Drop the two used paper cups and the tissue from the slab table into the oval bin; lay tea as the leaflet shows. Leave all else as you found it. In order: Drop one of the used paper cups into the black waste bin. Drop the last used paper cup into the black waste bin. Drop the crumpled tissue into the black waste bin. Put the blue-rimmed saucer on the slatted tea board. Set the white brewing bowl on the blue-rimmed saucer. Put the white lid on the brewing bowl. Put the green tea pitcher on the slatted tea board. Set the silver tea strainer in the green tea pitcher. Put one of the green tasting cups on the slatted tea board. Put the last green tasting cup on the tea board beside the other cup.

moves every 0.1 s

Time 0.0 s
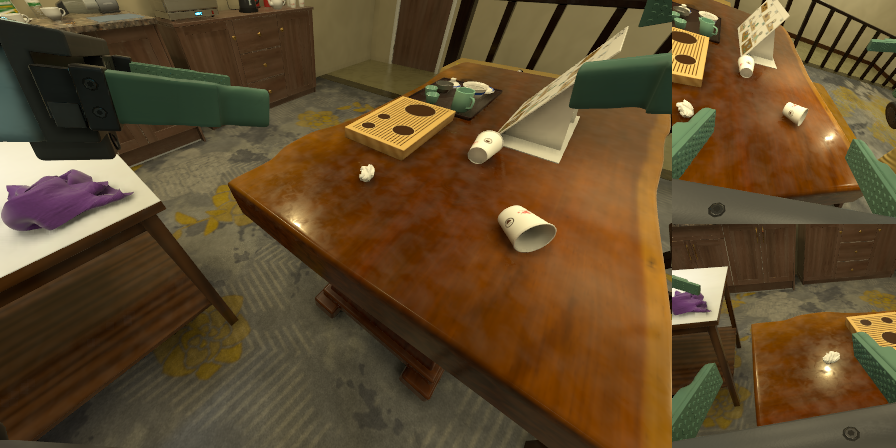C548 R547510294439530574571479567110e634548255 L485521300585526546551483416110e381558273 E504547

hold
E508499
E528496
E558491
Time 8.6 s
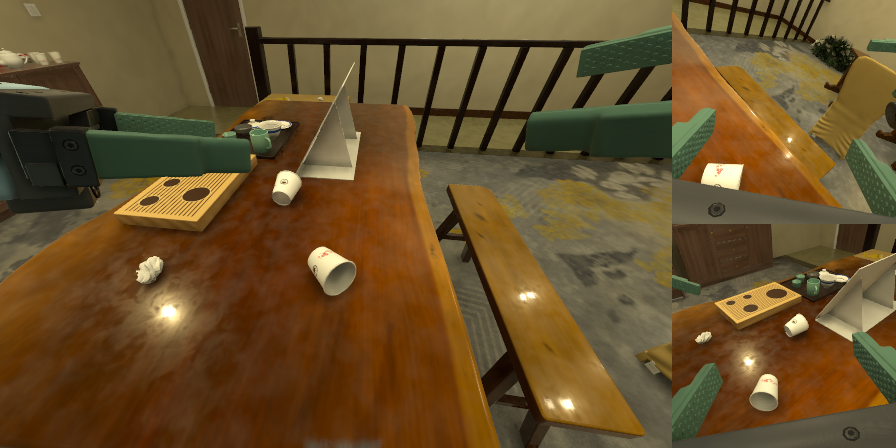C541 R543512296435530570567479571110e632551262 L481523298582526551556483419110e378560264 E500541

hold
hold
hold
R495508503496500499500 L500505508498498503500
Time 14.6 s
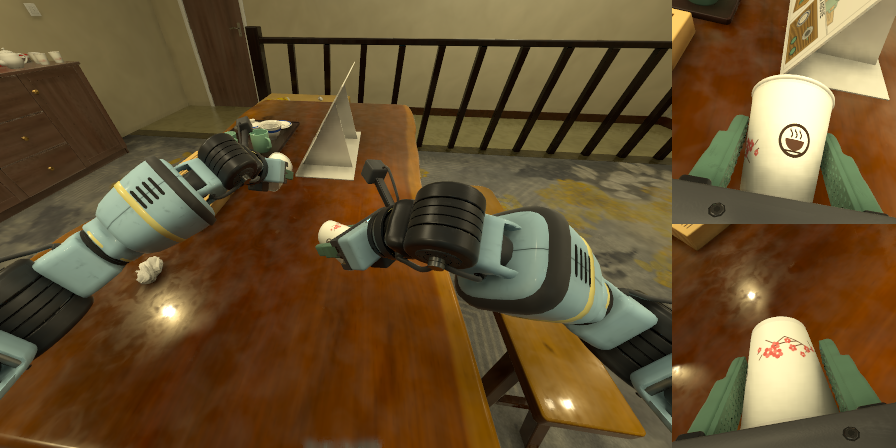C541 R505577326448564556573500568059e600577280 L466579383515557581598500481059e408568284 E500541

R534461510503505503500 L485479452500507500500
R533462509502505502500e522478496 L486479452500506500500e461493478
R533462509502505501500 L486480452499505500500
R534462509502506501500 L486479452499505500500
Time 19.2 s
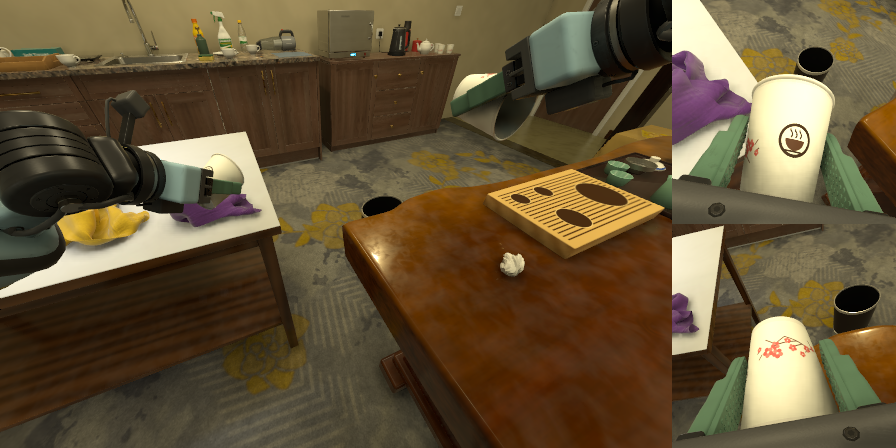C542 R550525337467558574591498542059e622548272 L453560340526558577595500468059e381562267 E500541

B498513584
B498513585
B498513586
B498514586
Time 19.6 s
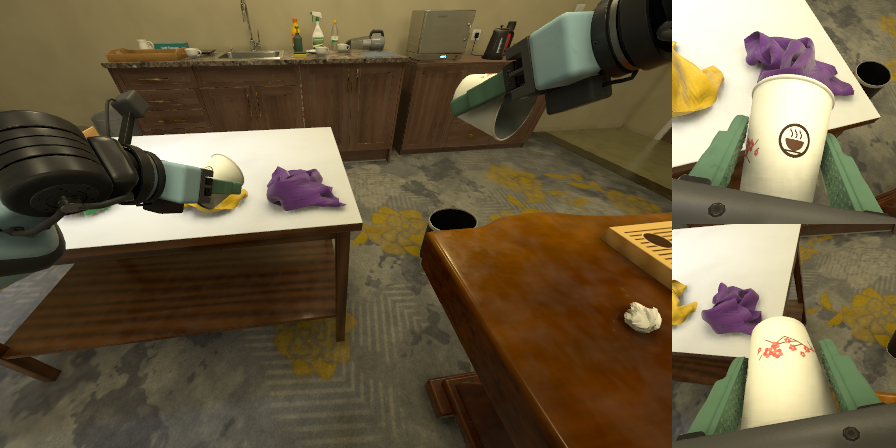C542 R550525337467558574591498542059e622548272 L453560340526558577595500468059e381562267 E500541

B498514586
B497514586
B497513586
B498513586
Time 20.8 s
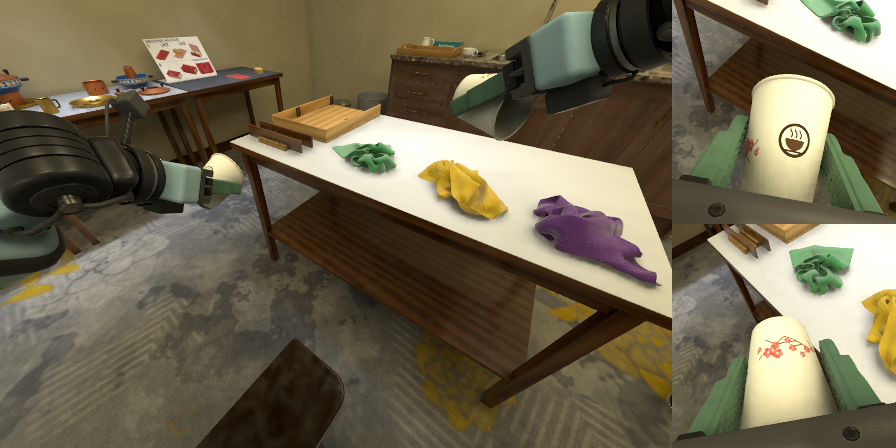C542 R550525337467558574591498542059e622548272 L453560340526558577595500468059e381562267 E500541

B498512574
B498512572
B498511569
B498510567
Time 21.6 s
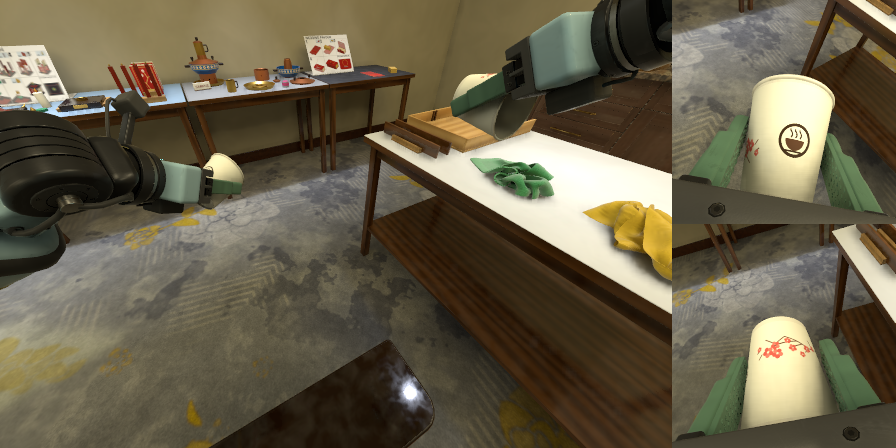C541 R550525337467558574591498542059e620548274 L453560340526558577595500468059e380562265 E500541

B499508552
B500500500
hold
hold
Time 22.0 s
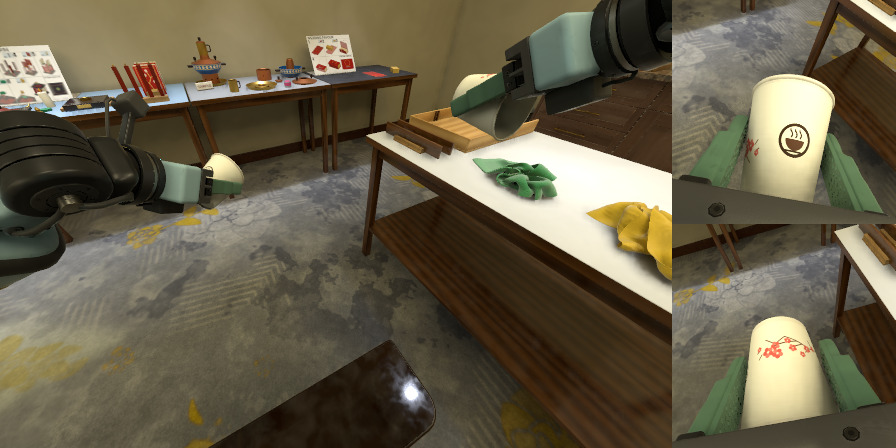C541 R550525337467558574591498542059e619548276 L453561340526558577595500468059e378562263 E500541

hold
hold
hold
hold
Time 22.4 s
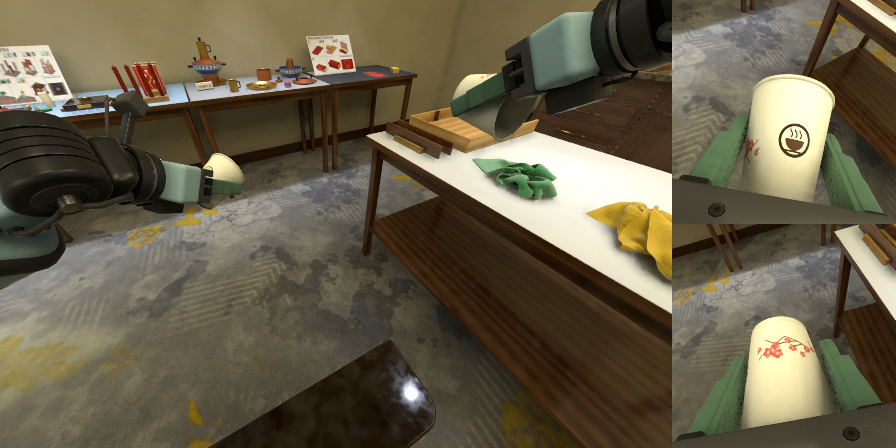C541 R550525337467558574591498542059e619548276 L453560340526558577595500468059e378562263 E500541

hold
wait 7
B500500501
B500500504
B499500509
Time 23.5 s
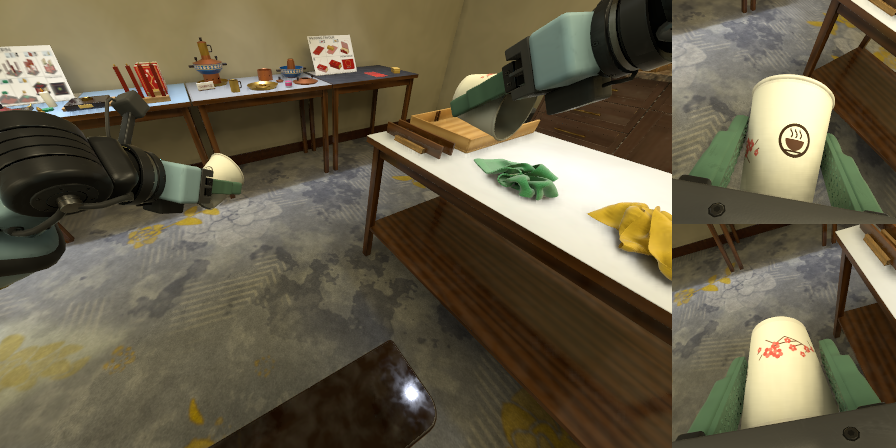C541 R550525337467558574591498542059e618548276 L453560340526558577595500468059e378562263 E500541

B499501515
B499501520
B498501524
B498501529
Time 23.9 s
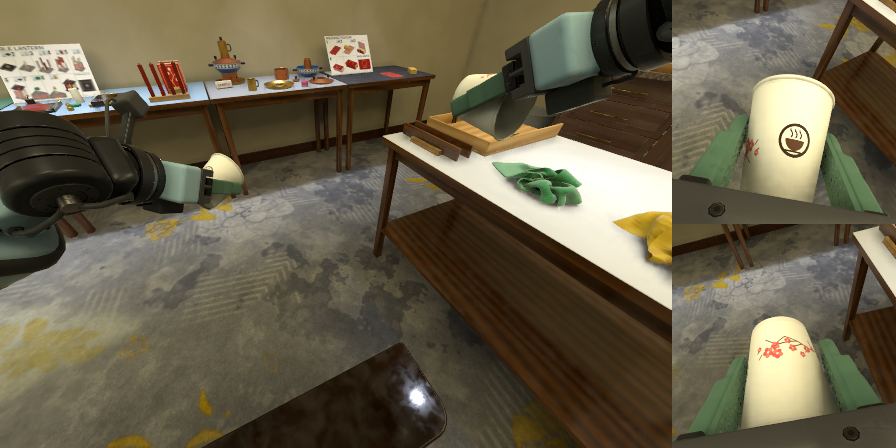C542 R550525337467558574591498542059e619548276 L453560340526558577595500468059e378562263 E500541

B497501534
B497501539
B497501543
B497501548
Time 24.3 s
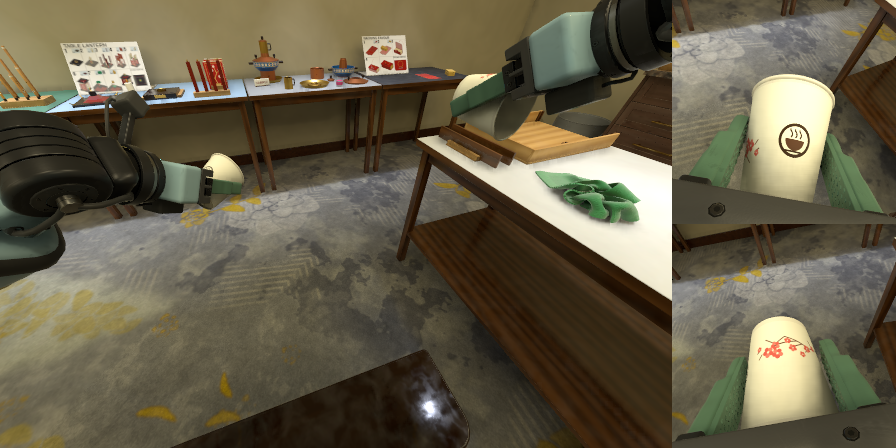C541 R550525337467558574591498542059e618548276 L453560340526558577595500468059e378562263 E500541

B496501552
B496501556
B496501559
B495502562
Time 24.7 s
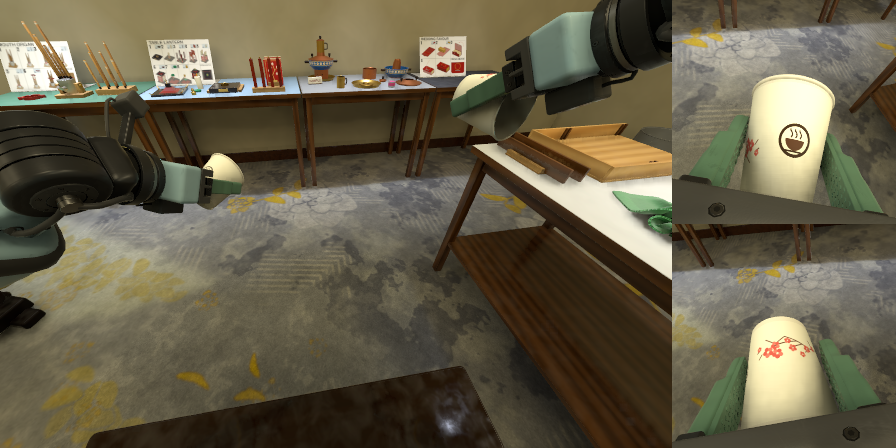C541 R550525337467558574591498542059e618548276 L453560340526558577595500468059e378562263 E500541

B495502566
B495502569
B495502572
B495502574
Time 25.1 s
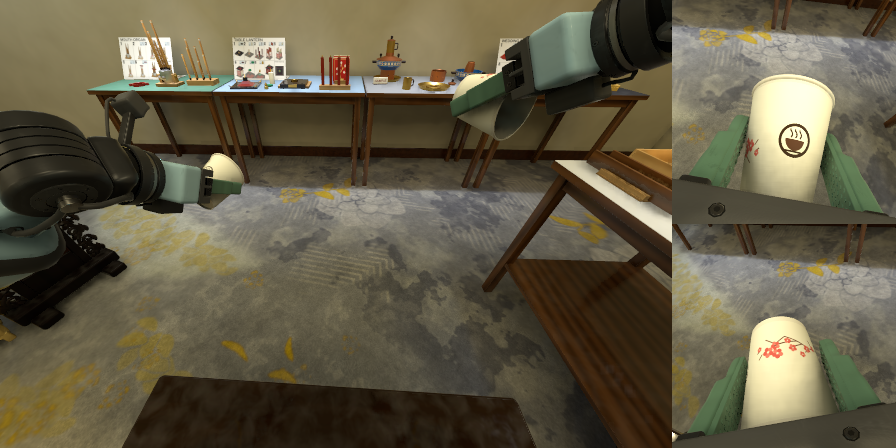C541 R550525337467558574591498542059e618548276 L453560340526558577595500468059e378562263 E500541

B494502576
B494502578
B494502580
B494502582
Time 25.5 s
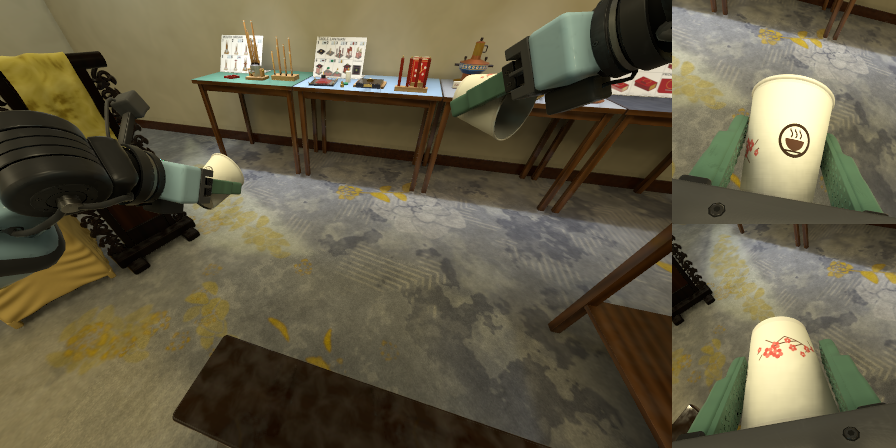C541 R550525337467558574591498542059e618548276 L453560340526558577595500468059e378562263 E500541

B494502583
B494502583
B494502583
B494502583
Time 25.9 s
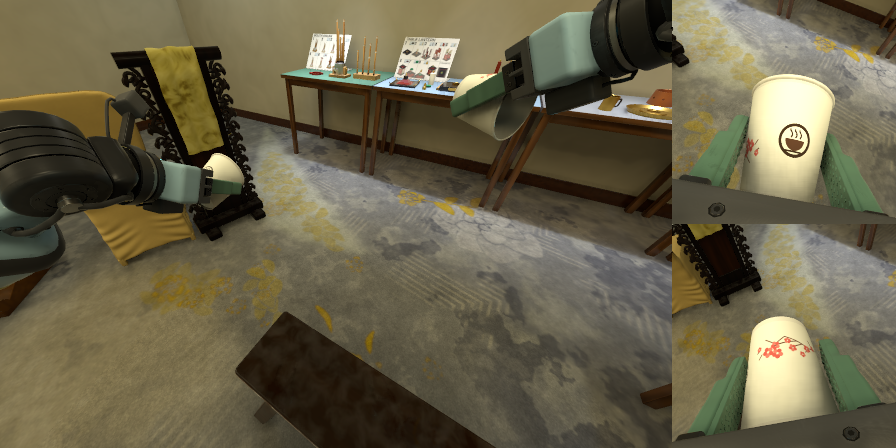C541 R550525337467558574591498542059e618548276 L453560340526558577595500468059e378562263 E500541

B494502583
B494502582
B494502581
B494502580
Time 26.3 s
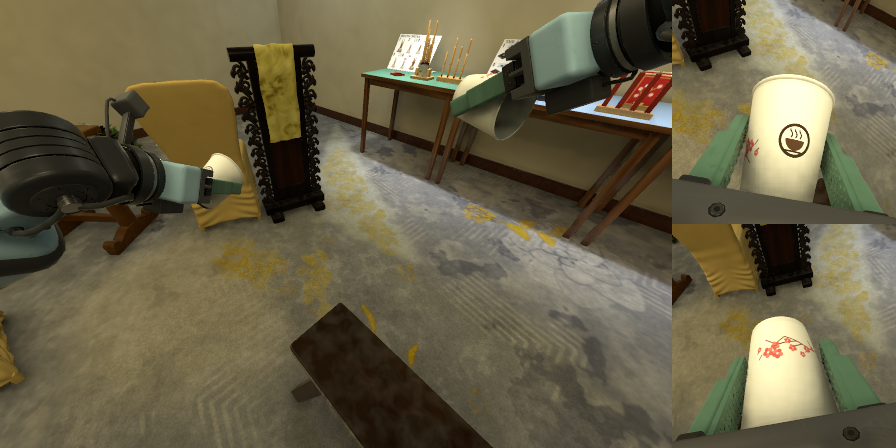C541 R550525337467558574591498542059e619548276 L453560340526558577595500468059e378562263 E500541

B494502579
B494502577
B494501575
B495501573
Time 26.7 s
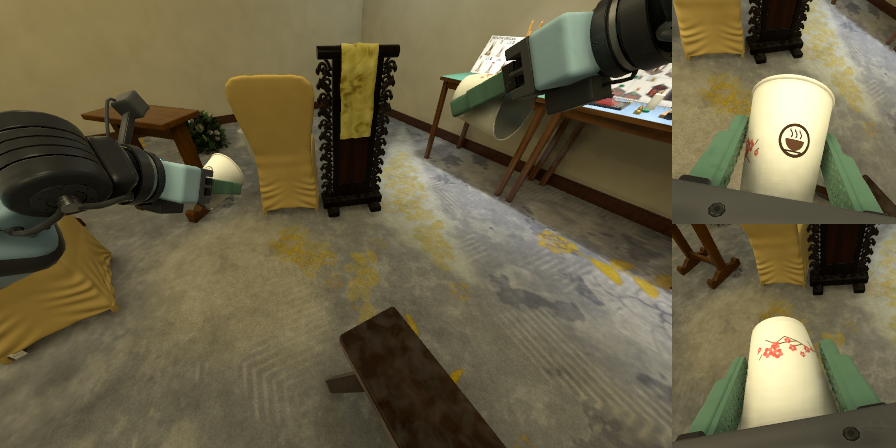C541 R550525337467558574591498542059e619548276 L453560340526558577595500468059e378562263 E500541

B495502570
B495502567
B495502564
B496502560
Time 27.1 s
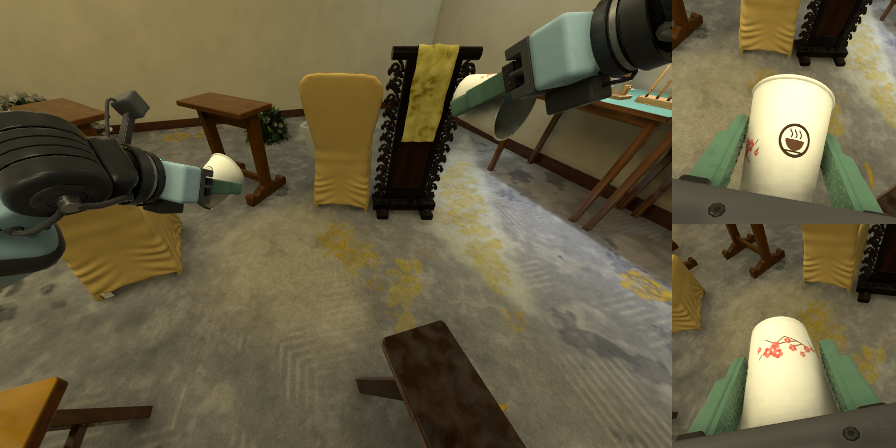C541 R550525337467558574591498542059e619548276 L453560340526558577595500468059e378562263 E500541

B496501556
B496501553
B496501549
B497501545
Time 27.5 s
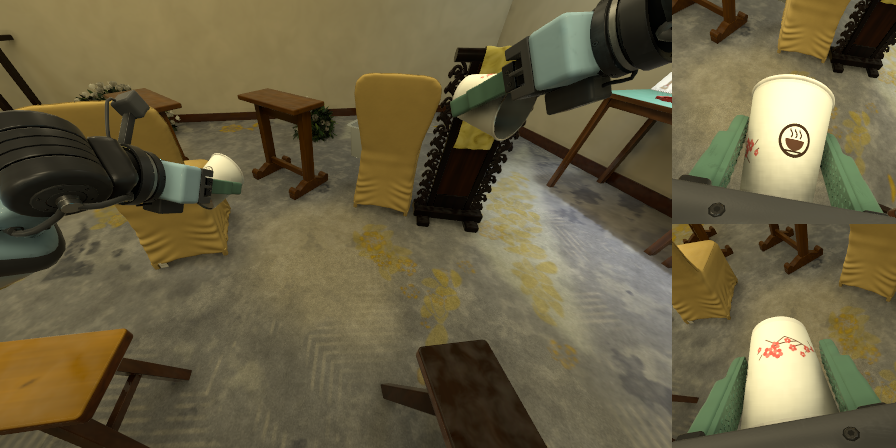C541 R550525337467558574591498542059e618548276 L453560340526558577595500468059e378562263 E500541

B497501540
B497501535
B498501531
B499501526
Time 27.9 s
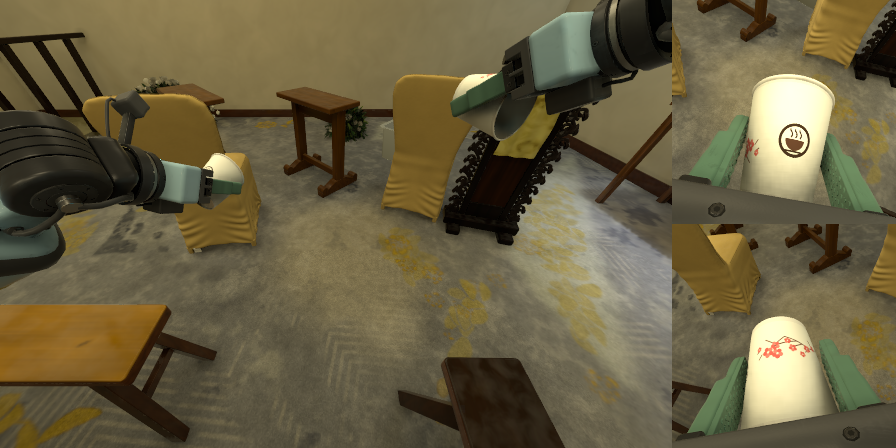C541 R550525337467558574591498542059e619548276 L453560340526558577595500468059e378562263 E500541

B499501521
B499501516
B499500511
B499500506
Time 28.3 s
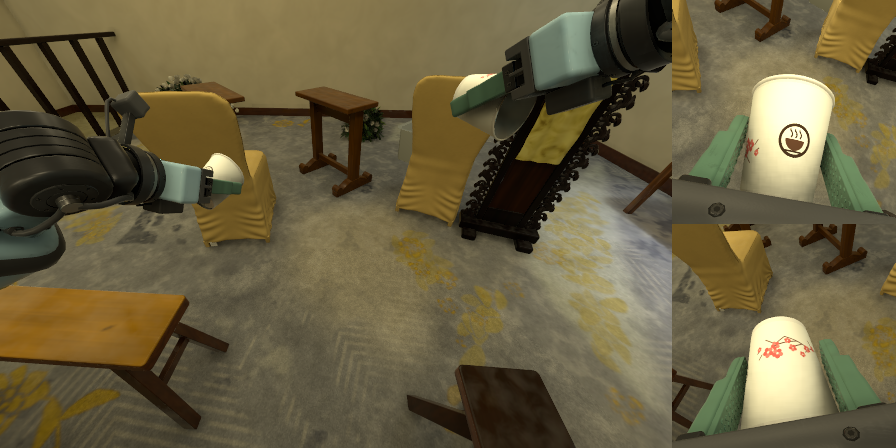C541 R550525337467558574591498542059e619548276 L453560340526558577595500468059e378562263 E500541

hold
hold
hold
B504501500
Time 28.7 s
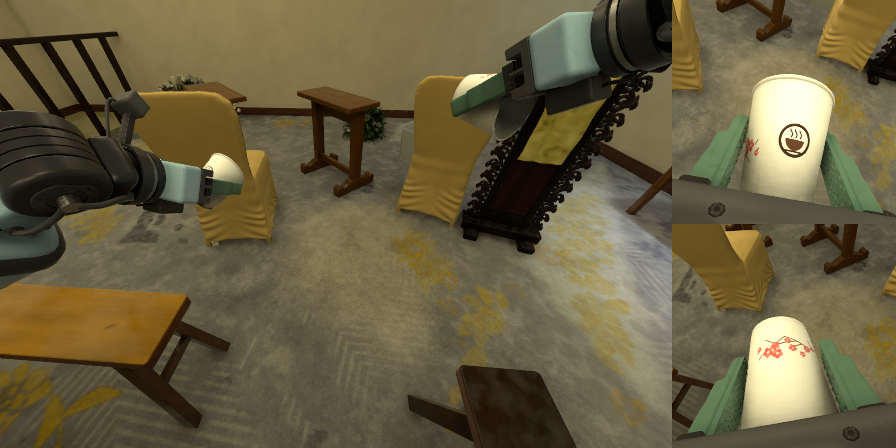C541 R550525337467558574591498542059e618548276 L453560340526558577595500468059e378562263 E500541

B513502498
B523504496
B532506495
B540508493
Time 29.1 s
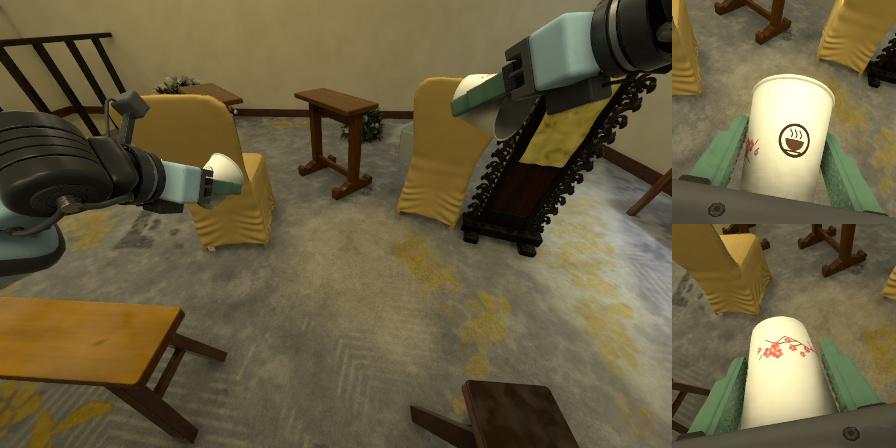C541 R550525337467558574591498542059e619548274 L453560340526558577595500468059e378562261 E500541

B547509492
B553510491
B558510490
B562511489
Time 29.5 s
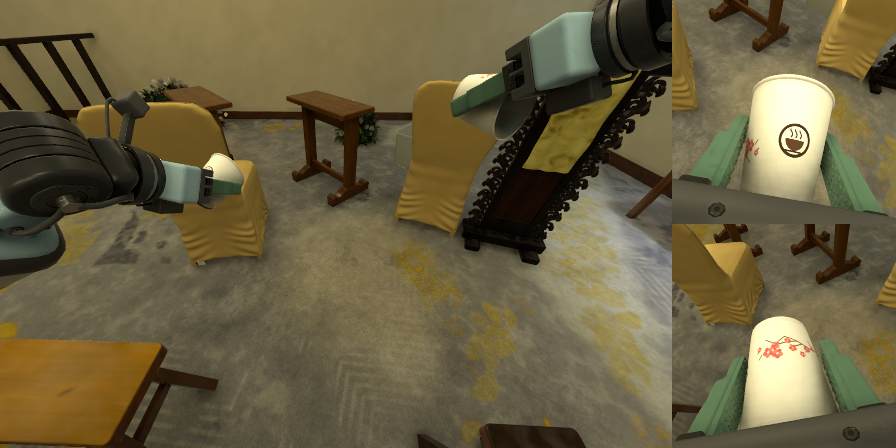C541 R550525337467558574591498542059e619548273 L453560340526558577595500468059e378562259 E500541

B564511489
B565511489
B564512489
B561511489
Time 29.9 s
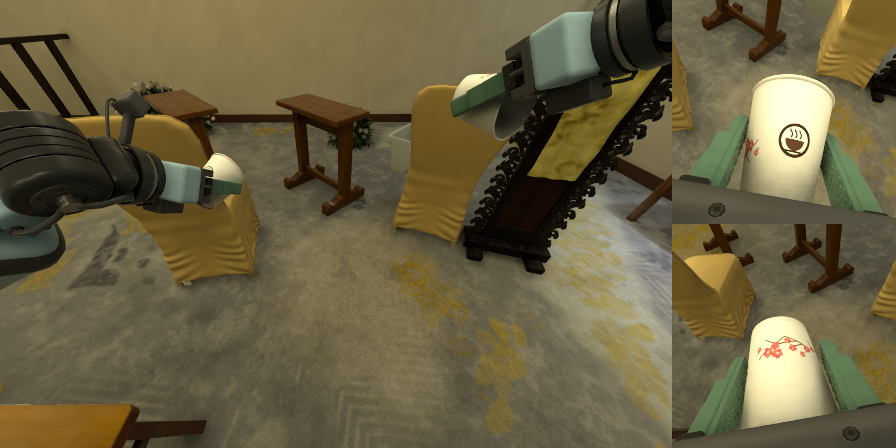C542 R550525337467558574591498542059e619548273 L453560340526558577595500468059e378562259 E500541

B558510490
B553510491
B546509492
B539507493
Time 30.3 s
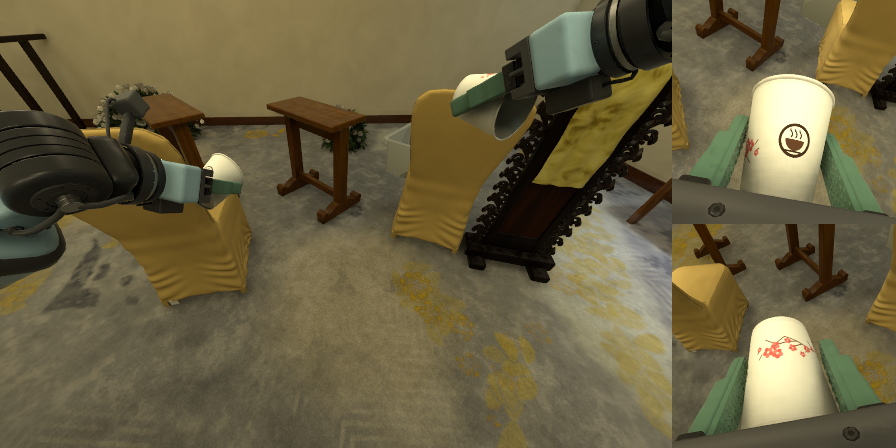C542 R550526337467558574591498542059e619548273 L453561340526558577595500468059e378562260 E500541

B531506495
B523504496
B513502498
B505501499
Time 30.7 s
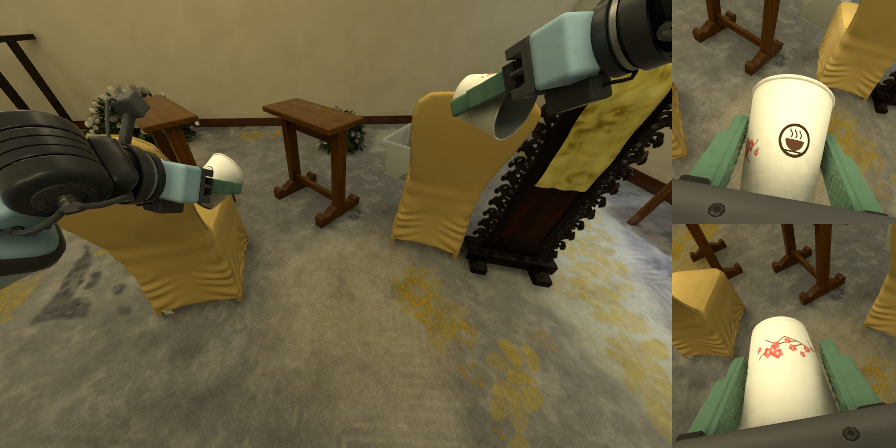C542 R550526337467558574591498542059e619548275 L453561340526558577595500468059e378562262 E500541

B502501497
B505501493
B509501488
B514502483
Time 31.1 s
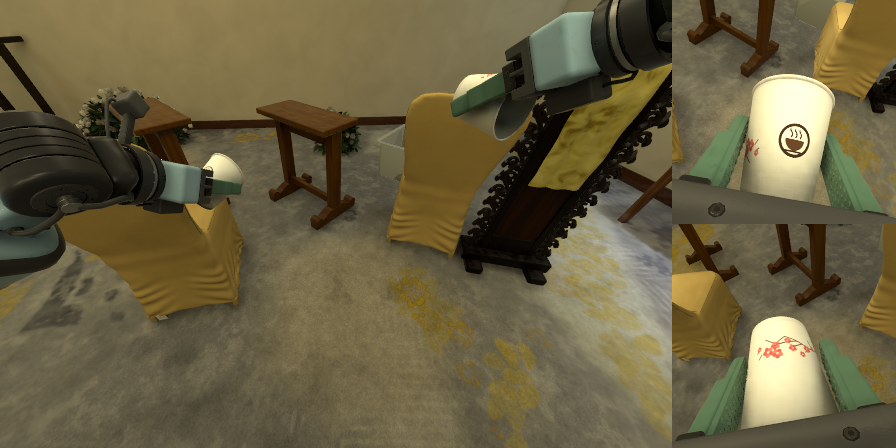C541 R550525337467558574591498542059e618548276 L453560340526558577595500468059e378562262 E500541

B518503479
B521504475
B524504470
B527504466
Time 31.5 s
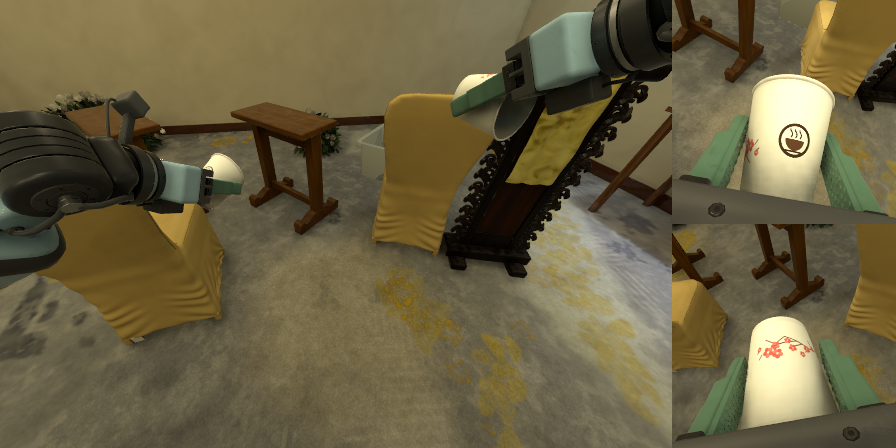C541 R550525337467558574591498542059e618548276 L453560340526558577595500468059e377562260 E500541

B531505462
B534505458
B537505454
B540506450
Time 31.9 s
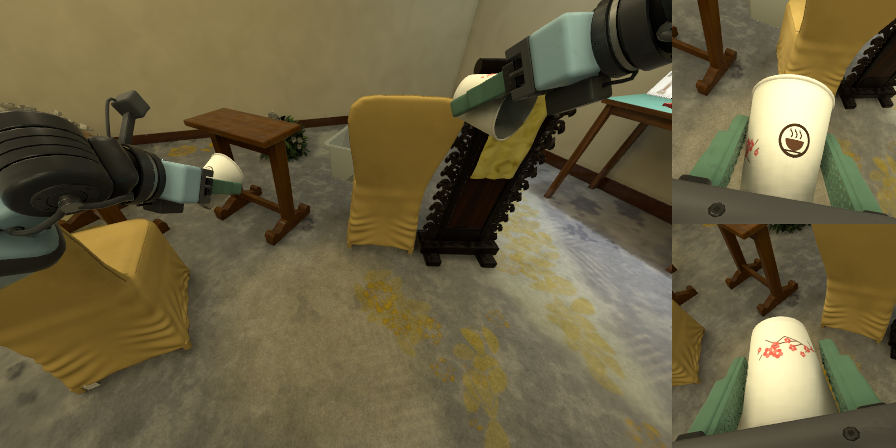C541 R550525337467558574591498542059e617548276 L453560340526558577595500468059e377562259 E500541

B543506447
B545506444
B548506440
B551506436
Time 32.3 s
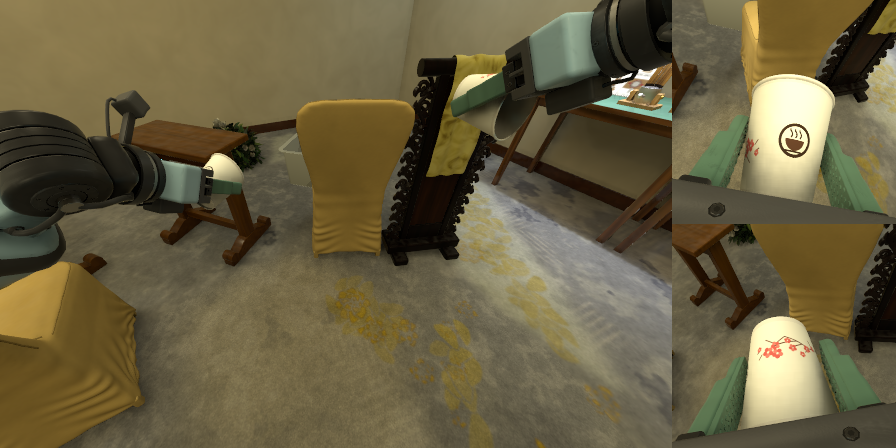C541 R550525337467558575591498542059e617548276 L453560340526558577595500468059e377562257 E500541

B553507434
B555507432
B557507429
B559507426
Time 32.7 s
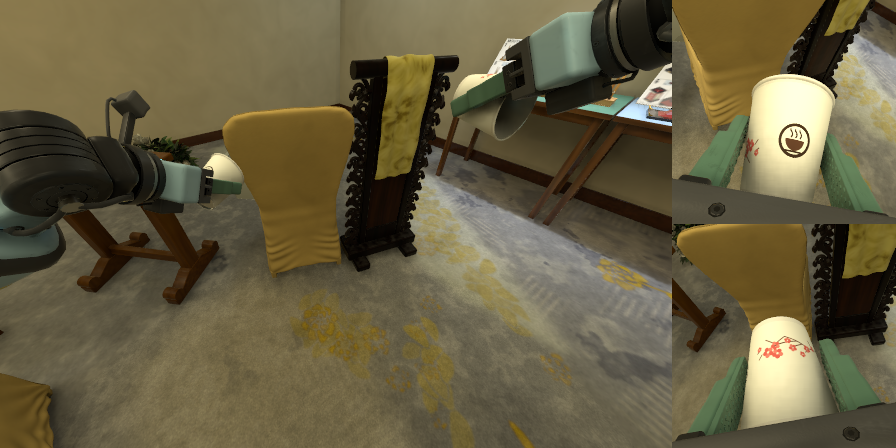C541 R550525337467558574591498542059e617548276 L453560340526558577595500468059e377562256 E500541

B561507424
B563507423
B564507421
B564507419
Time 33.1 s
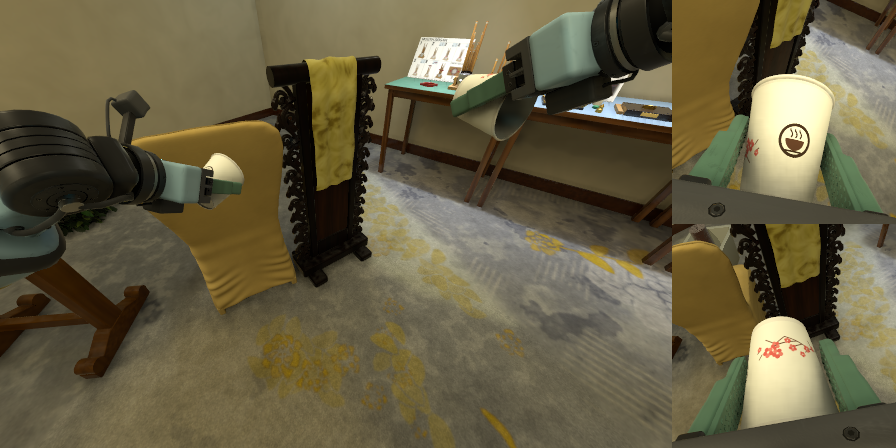C541 R550525337467558574591498542059e617548276 L453561340526558577595500468059e377562255 E500541

B565507418
B566508418
B567508417
B568507416
